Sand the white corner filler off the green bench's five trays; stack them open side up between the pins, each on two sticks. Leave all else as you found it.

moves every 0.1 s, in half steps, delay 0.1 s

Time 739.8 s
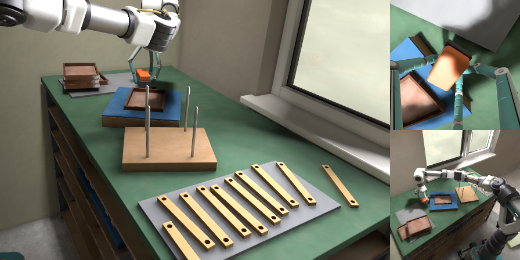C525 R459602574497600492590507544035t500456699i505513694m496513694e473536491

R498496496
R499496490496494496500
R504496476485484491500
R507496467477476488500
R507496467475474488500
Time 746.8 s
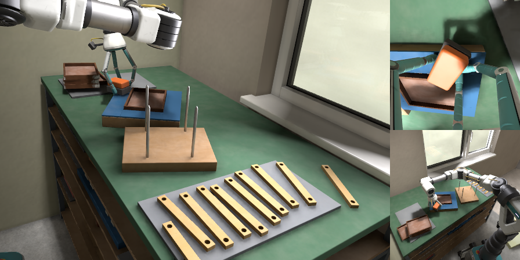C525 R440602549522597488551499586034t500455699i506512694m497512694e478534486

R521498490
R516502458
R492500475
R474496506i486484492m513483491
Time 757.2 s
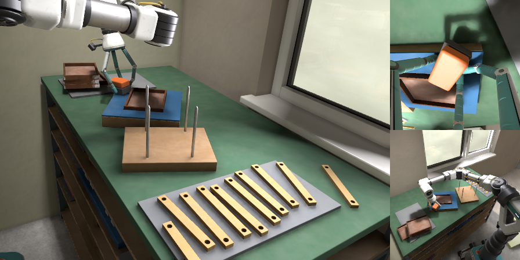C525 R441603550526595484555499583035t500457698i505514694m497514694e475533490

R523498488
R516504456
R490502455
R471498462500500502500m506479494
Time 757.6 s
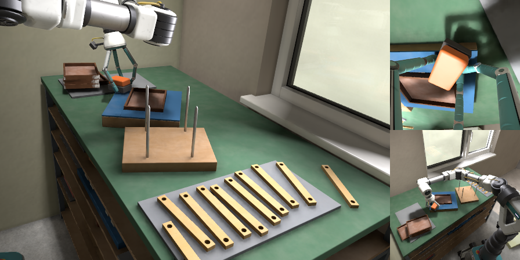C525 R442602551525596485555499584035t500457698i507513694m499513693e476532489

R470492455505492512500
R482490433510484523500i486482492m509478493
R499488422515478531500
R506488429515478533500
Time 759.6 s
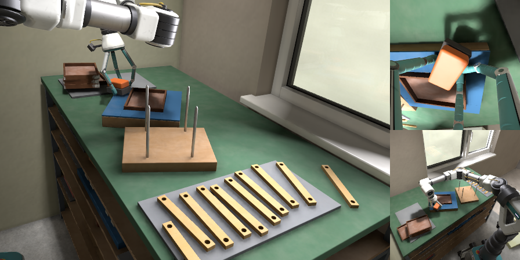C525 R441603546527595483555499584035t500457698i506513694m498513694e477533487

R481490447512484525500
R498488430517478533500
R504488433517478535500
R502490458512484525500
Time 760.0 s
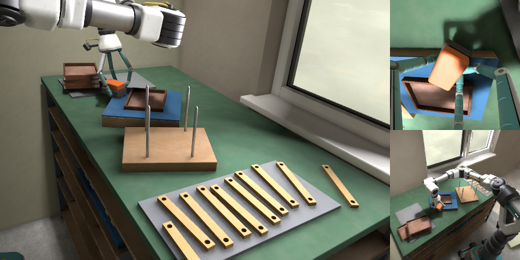C525 R438602540518598490549500587035t500457698i505513694m497514694e483531479

R498494480505492516500
hold
hold
hold
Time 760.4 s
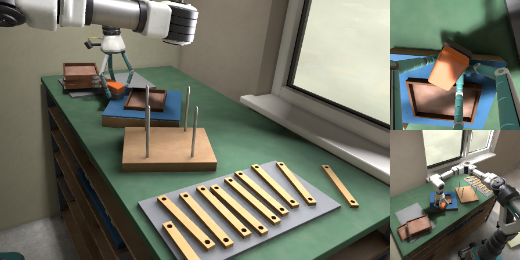C525 R438602535507600496543500590035t500457698i505513694m497514694e489526470

R496498524493508487500
R495500551488516475500
R491502575483522465500
R493502579483522463500e414526618
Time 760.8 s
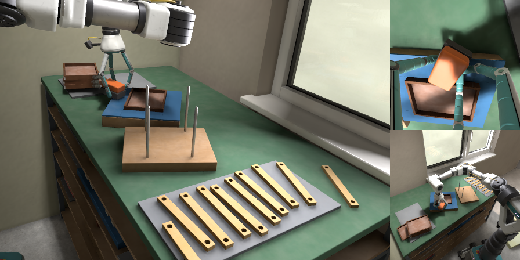C525 R438602538512599493546501589035t500457698i505513694m497514694e486529475

R505496560487516471500i487481491m510478492e439500584
R521494534
R528498497
R522504472
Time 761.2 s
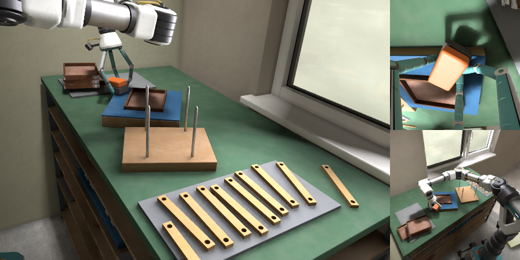C525 R439602549527595482555500583035t500457698i505513694m497514694e475531490

R492502477
R469498487502498502500i485482491m508479493
R467492473507492511500
R479488444512484525500
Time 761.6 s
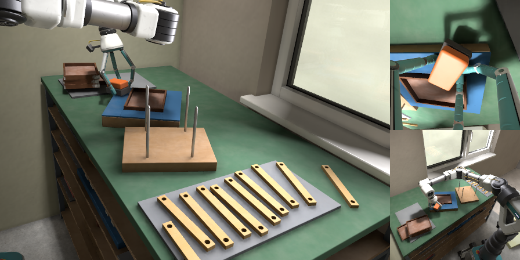C525 R440603546527595483555499584035t500457698i506513694m497513693e476531489

R497488426517478535500
R506488429517478537500
R504492453512484527500
hold
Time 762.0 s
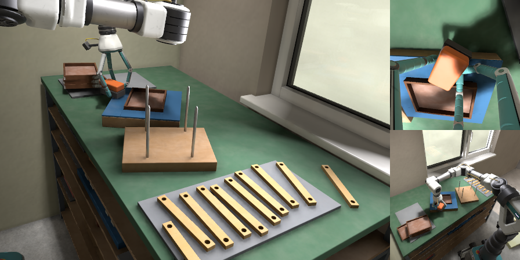C525 R438602538514599493546500589035t500457698i505513694m497514694e486527475

hold
hold
hold
R498496498
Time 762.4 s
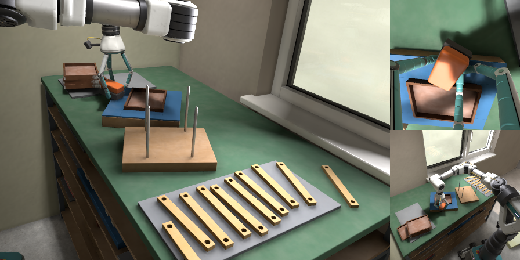C525 R437602535507600496543500590035t500457698i505513694m497514694e489525470

R498486498
R498468498
R506444497
R520420498500502500500
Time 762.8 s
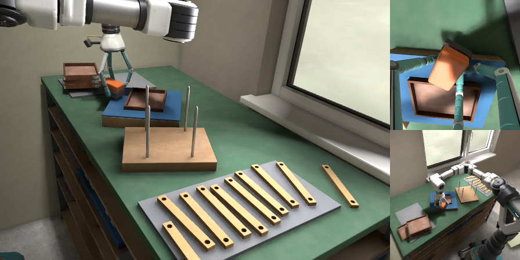C525 R437599535507600496543500590035t500457698i505513694m497514694e489525470

R550422500498506498500
R586444500496512496500
R614472500493516495500
R631488500493518495500
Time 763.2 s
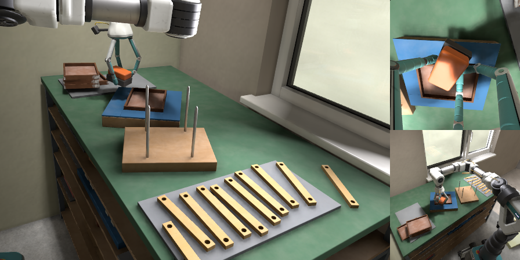C525 R446589535508600495546501589035t500457698i505513694m497514694e491521467

R635494502495520494500
R637496502495520492500
R637496502495520492500
R635498502493518493500
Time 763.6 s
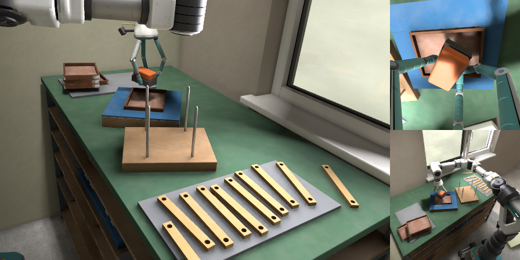C525 R469588536510599490556502583035t500457698i505513694m497514694e494518460

R637498502493518493500
R635500502493518493500
R635504502495520492500
R635508502495520492500
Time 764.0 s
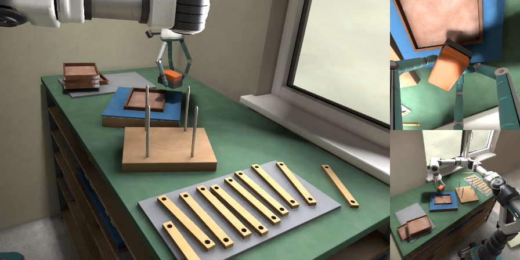C525 R492588536512598485565504576035t500457698i505513694m497514694e494517458

R633518502495518492500
R629532500493518493500
R614554500493516495500
R592580500495514494500
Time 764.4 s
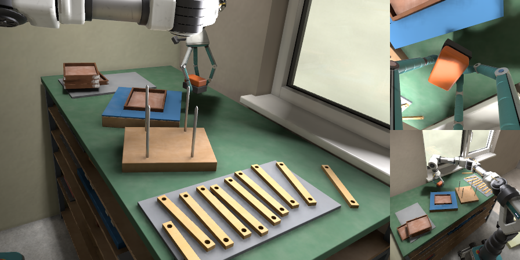C525 R514592537513597480573504569035t500457698i505513694m497514694e493518461

R562594498498510496500e482530542
R532596499500506496500
R512580497
R502560498
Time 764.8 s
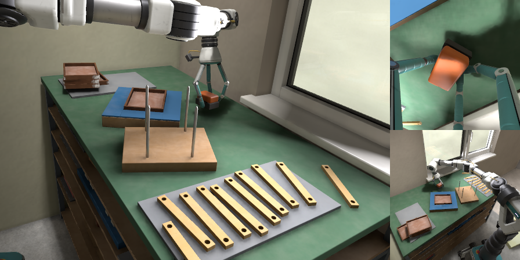C525 R525608537513596477577505564035t500457698i505513694m497514694e491523467

R498538496
hold
hold
hold
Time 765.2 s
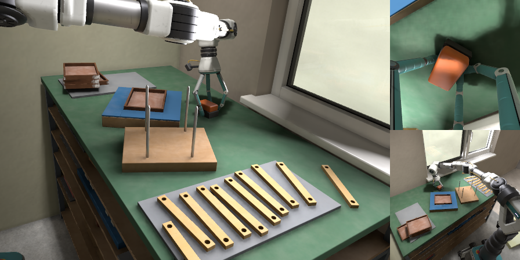C525 R525615537514596477577504564035t500457698i505513694m497514694e490525468

R498496498
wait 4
R496496496t500518497i493490496m506491497
Rt500499500i500500501m500500501
R495496494i501500500m499500500
R496494496t500499500i501500500m498500500
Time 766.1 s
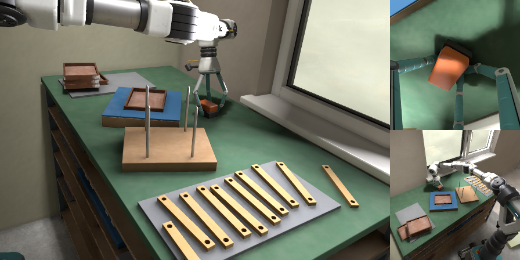C525 R525615537514596478577504564036t500456698i506514694m497514694e490525468

R498494496t500499500i502500499m498500499
R498490496t500498500i502501500m498501500
R498486496t500492501i518505503m482505503
R498478496t500486501i529510505m470509505
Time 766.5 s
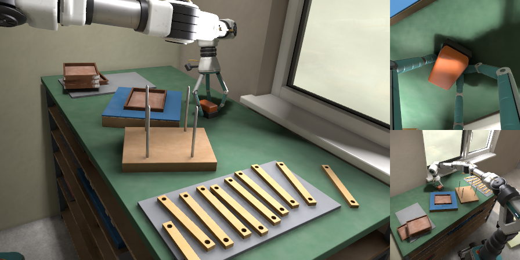C525 R525614536514596478577504564041t500453698i508515694m494515694e490525467

R498468498t500486501i531510504m467510504
R496462498t500493500i526509502m478507502
R498470498t500499500i517505501
R498480496t500503500i505501500m496501500
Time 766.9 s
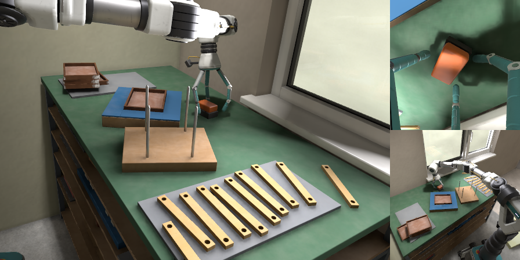C525 R525610536514597478577504564093t500438700i542526699m459526699e491524467

Rt500504500i499499500m498500500
R498494498t500505500i497499500
Rt500504500
Rt500504500
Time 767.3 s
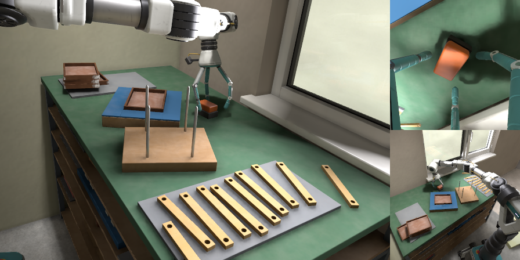C525 R525608536514596478577504564096t500442700i546527699m455526699e491523466

Rt500504500
R498494496t500502500i498499500m502498500
R498480496t500506500i493496500m507495500
R498462496t500511500i490494500m510494500
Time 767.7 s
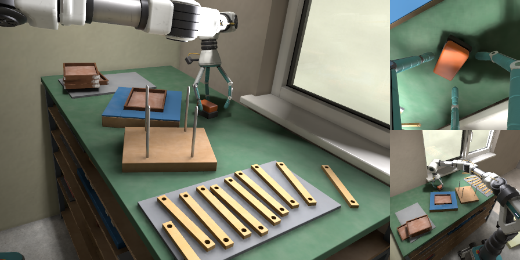C525 R525608536514596478577504564092t500447700i545526700m455526699e491523466

R497440492502506500500t500512500i490494500m511494500
R495428486506512501500t500512500i490494500m510494500
R494440476510522503500t500512500i490494500m510494500
R491462469516530505500t500512500i490494500m509495500
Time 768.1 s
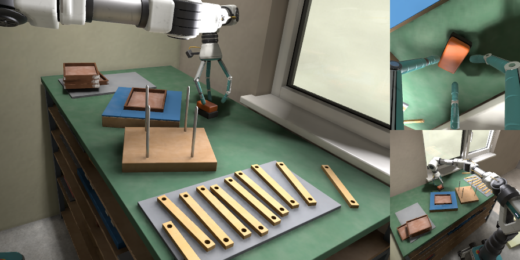C525 R525601536513597478578503562064t500461700i533519700m468518699e492521464

R492482461519536506500t500504499i495497499m505497499
R492490459521538506500t500514496i482490495m518490495
R490492459521540506500t500501500i499499500m501500500
R490494461521540506500t500510498i488493497m511494497
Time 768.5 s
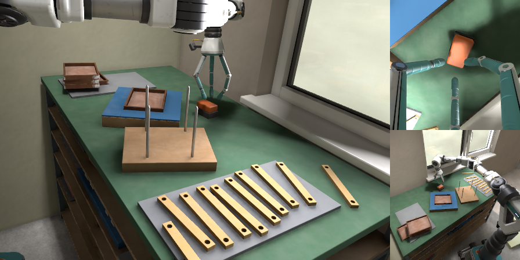C525 R523597531507599486588500547037t500473698i521512698m480511698e495516454

R491494463519538506500t500496502i507504503m492504503
R491496465517534507500i505503502
R493496470512526505500
R494496478510520505500
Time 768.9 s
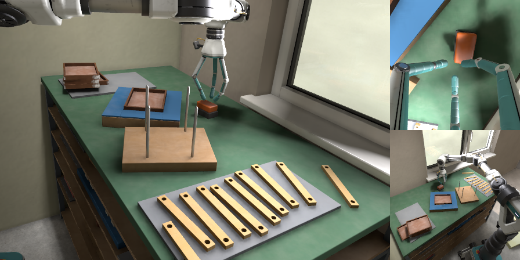C525 R522596526502600496596499527035t500475699i520512699m479511699e498509442

R495496486
hold
hold
hold
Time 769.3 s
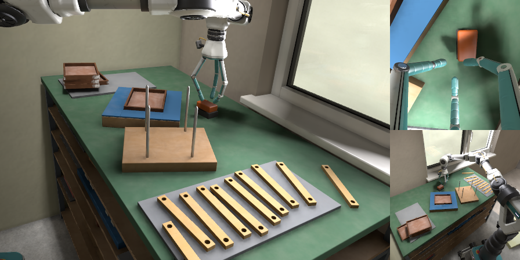C525 R521596524500600500598500518039t500474699i522513700m477513700e498505438

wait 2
B500500497
B500500488
B499501476
B499502463
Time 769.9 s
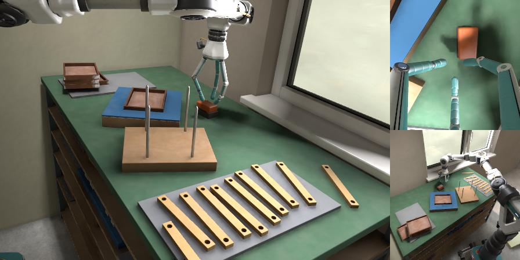C525 R523596521500600500599500517039t500474699i522513700m477513700e498505436

B498502451
B498503441
B497503433
B497504427
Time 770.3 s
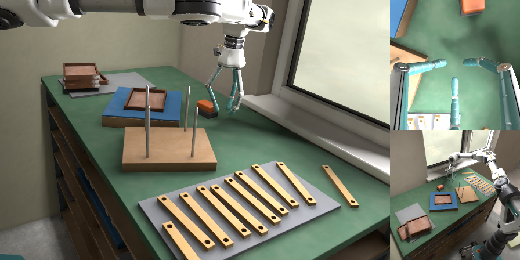C525 R535596496500600500600500503039t500474699i522513700m477513700e499505415

B497503424
B498504422
B498504423
B497504426
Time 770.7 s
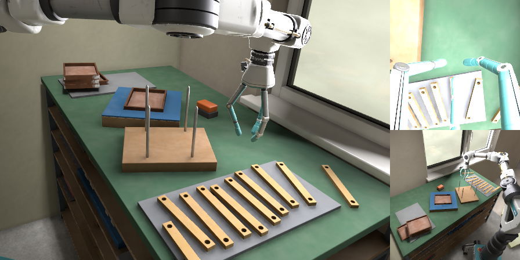C525 R548596453500600500598500481039t500474699i522513700m477513700e494505381

B497503432
B498502440
R498498500 B499502449
B499502460
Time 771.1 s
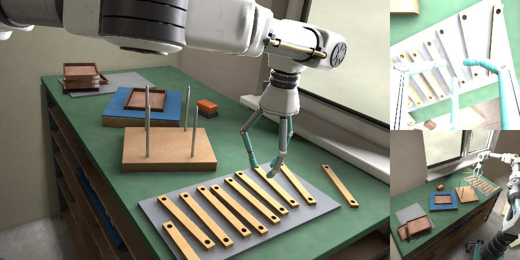C525 R550596411500600500592500462039t500474699i522513700m477513700e484505352

B499501473
B499500486
hold
hold
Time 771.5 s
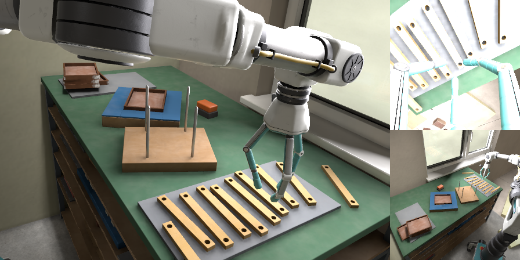C525 R549596394500600500589500454039t500474699i522513700m477513700e478505341

hold
hold
R496496498
R492498497500506500500
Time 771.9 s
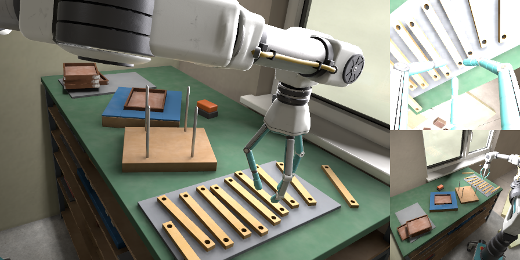C525 R549596394500600500589500454039t500474699i522513700m477513700e478506341

R487498491500514500500
R479498486500526500500
R470498481500536500500
R466498477500544500500
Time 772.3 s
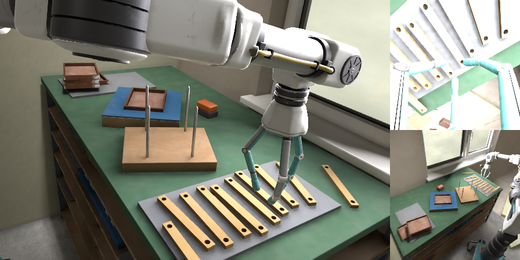C525 R547596392500600500584500446039t500474699i522513700m477513700e477504340

R464500475500548500500
R463500473500550500500
R461502473500550500500
R461500473500550500500
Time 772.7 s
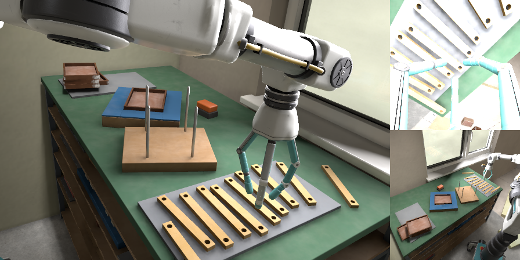C525 R542597388500600500566500425039t500474699i522513700m477513700e473500335

R461500473500550500500
R461500473502550500500
R461500473502550500500e478488478
R461502471500550500500e478486480
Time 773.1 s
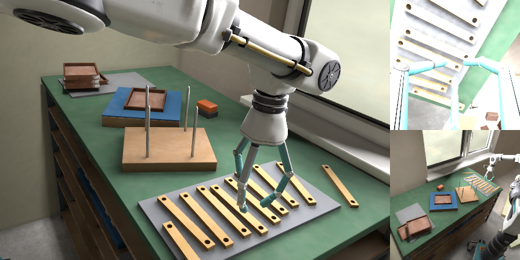C525 R536597384500600500542500409039t500474699i522513700m477513700e469496331

R461500473500550500500e478486482
R461500473500550500500
R462500475500550500500
R461500473500550500500
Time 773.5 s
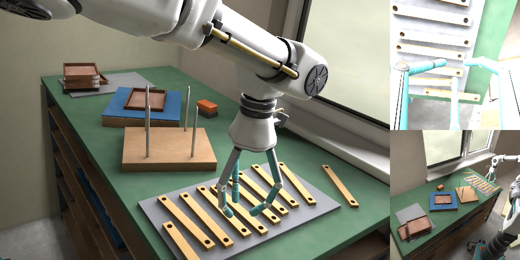C525 R530598380501600500515500401039t500474699i522513700m477513700e464492328

R461502473500550502500
R463500473500550500500
R461500473500550500500
R461500473500550500500
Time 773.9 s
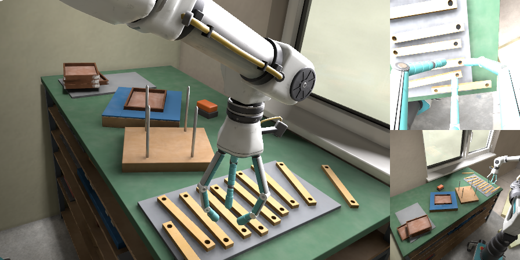C525 R524599375500600500486500401039t500474699i522513700m477513700e460488325

R461500473500550500500
R462502475502548500500e479488486
R463502473500550500500e479490486
R464502475502550500500
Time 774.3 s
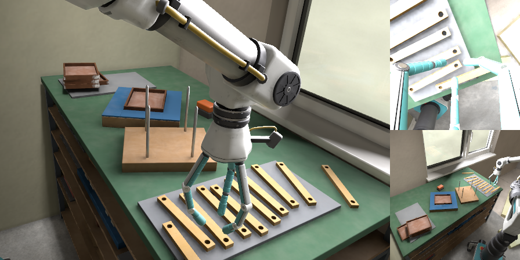C525 R518599371500600500459500409039t500474699i522513700m477513700e455483323

R463502473500550502500
R462500475500550502500
R461500473500548500500
R464500475500548500500
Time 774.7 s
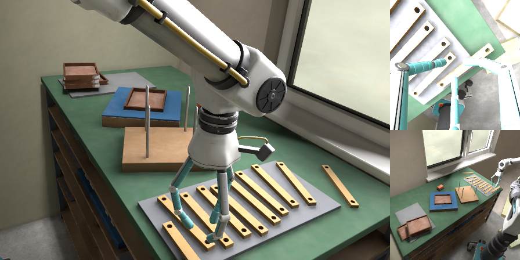C525 R513600367500600500435500424039t500474699i522513700m477513700e451480321

R468500477500544500500
R472500482500536500500
R479500488500526500500
R487498493500516500500
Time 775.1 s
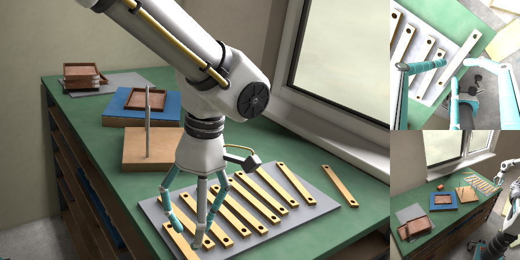C525 R508600363500600500419500442039t500474699i522513700m477513700e447476320

hold
hold
R498498500
hold
hold
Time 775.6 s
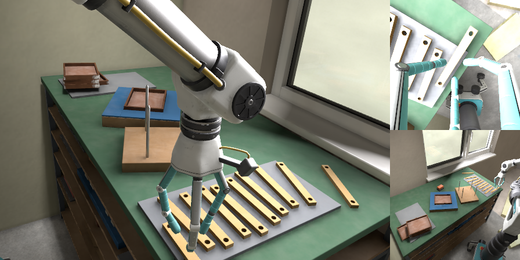C525 R507600362500600500416500446039t500474699i522513700m477513700e446475320

hold
hold
R498498502
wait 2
R496512502
R494528501500502500500
R492546501
R494552501
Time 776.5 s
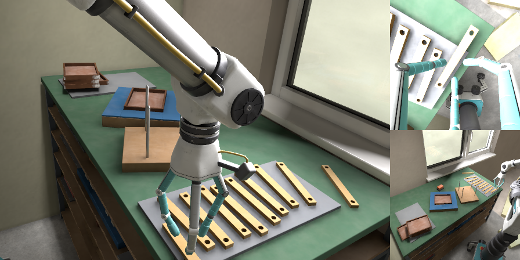C525 R506603362500600500415500447039t500474699i522513700m477513700e447476320

R494546501
R496536500e520528502
R496520500
hold
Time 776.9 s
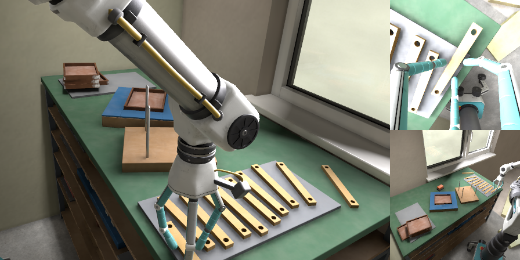C525 R506611362500600500415500447039t500474699i522513700m477513700e451479321

R498500502
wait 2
Rt500505500i495497500m505497500
Rt500511500i490494500m510495500
Rt500503500i498499500m502499500
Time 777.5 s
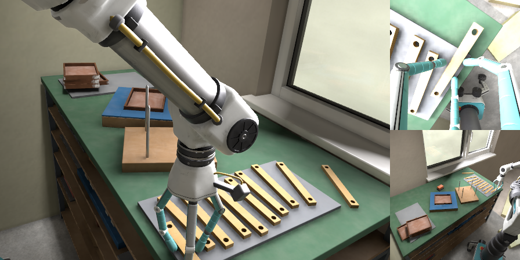C525 R506612362500600500415500447037t500475699i522512700m478512700e451480321

Rt500504499i494497498m506497498
R498498500t500506498i493495497m507495497
Rt500506498
Rt500508497i495495498
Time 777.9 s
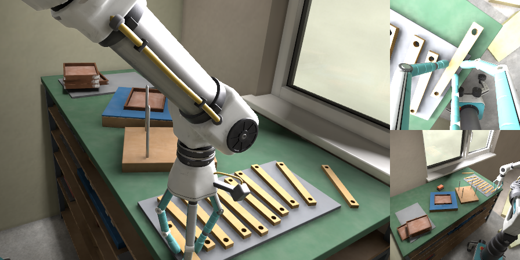C525 R506612362500600500415500447023t500480699i514509699m486509699e451480321

Rt500509498i497495499m503495499
Rt500507498i495495498m505495498
hold
hold
